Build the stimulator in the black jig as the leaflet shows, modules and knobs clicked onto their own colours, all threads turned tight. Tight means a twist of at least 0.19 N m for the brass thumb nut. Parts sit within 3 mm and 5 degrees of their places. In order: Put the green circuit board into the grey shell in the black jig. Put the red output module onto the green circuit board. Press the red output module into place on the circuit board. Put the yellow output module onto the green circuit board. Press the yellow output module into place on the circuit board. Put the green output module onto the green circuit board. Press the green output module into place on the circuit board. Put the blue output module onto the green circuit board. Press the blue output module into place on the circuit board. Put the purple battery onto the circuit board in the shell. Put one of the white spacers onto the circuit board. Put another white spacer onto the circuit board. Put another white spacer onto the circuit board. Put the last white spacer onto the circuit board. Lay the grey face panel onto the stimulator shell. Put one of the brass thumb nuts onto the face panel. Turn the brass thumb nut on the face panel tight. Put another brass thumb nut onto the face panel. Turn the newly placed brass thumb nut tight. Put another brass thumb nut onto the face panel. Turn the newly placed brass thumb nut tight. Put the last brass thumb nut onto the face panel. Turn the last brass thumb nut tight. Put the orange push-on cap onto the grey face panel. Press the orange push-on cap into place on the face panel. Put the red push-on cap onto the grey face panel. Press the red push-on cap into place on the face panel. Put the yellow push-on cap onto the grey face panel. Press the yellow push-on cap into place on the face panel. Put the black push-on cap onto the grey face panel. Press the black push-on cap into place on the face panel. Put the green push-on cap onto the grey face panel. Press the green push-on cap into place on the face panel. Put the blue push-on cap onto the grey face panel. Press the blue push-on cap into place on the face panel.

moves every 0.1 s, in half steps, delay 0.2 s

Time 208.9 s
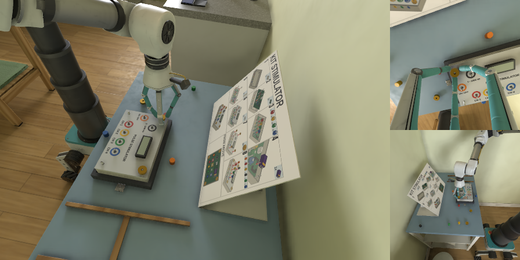C552 R483622359500600500426500433025t500481699i516509699m483509699e424507303

Rt500502499i496498499m505497499
Rt500507497i490494496m512493496
R496498502500508500500t500505498i492495497m509494497
R496498502500550500500t500507498i491494496m509494497
R497496504500598500500t500509497i489493495m510493496
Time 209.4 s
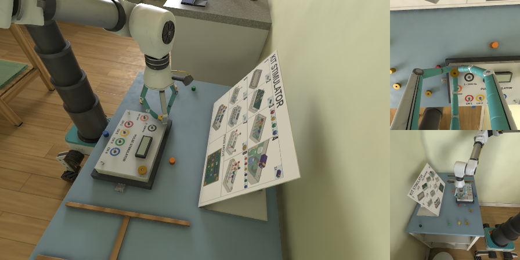C552 R483623359500600500433500426020t500484698i513508699m485509699e424507303

R499498503500634500500t500510497i488493495m511492496e492518497
R499498503500650500500
R499496503500654500500
R499496503500656500500m510491496
R501496502500658500500m509490496e490524498
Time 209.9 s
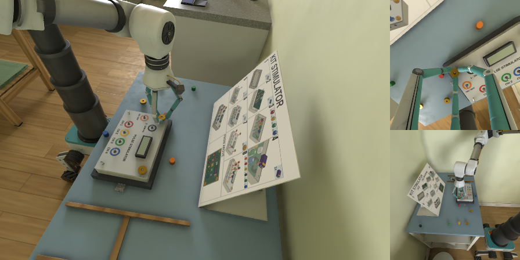C552 R483623359500600500400500492019t500485698i513507699m486510698e422511302

R501496502497658499500
R501496502497658499500i486492495m510489496
R501498502497656499500t500511497i484491494m513488495e490520498
R501496502500656500500t500513496i482490493m514487494
R503496501500656500500t500513495i481489492m515486493
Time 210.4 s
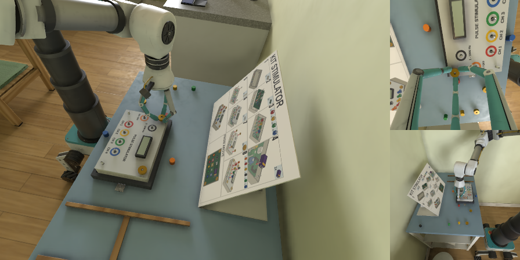C552 R482623359500600499449500586019t500485698i513507699m486510698e420516302

R502498499500658500500e487520498
R502496499499658498500
R502496499499658498500
R502496499500658500500e487518498
R501496497500656500500m513486494
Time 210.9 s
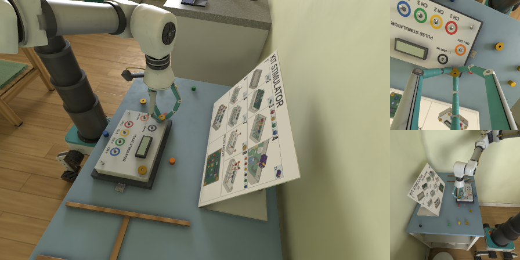C552 R482623360499600500555500584018t500485698i514507699m487509698e418521302

R499496498498656501500
R500496500498656501500
R498496501498658501500e486520499
R498496501500658500500
R497496499499658498500
